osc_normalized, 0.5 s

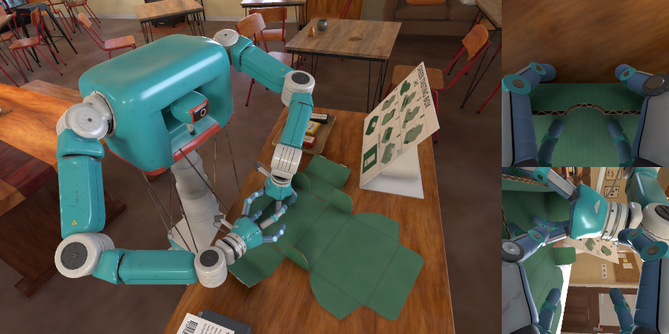R 479 -99 121, 7 100 -6, 72 0 69, 97, tips 0 -58 122, 54 0 123, 0 53 124, -53 0 123. L 420 -1 23, -23 2 -97, -63 76 16, 85, tips 0 50 123, 50 0 123, 0 -48 123, -49 0 123. Base. Camera 768 -484 719, -49 56 -67, 79 60 -8

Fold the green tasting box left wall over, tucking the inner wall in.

[0.389, -0.037, 0.352, -0.007, 0.400, -0.166, -0.49, 0.000, 0.035, 0.007, 0.000, 0.000, 0.000, 0.000, 0.000, 0.000, 0.000, 0.000, 0.000, 0.000, 0.000, 0.000, 0.000, 0.000, 0.000, -0.48, 0.000, 0.000, 0.000, 0.000, 0.000, 0.000, 0.000, -0.012, 0.003, -0.007, 0.000, 0.005, 0.000, 0.000, 0.000]
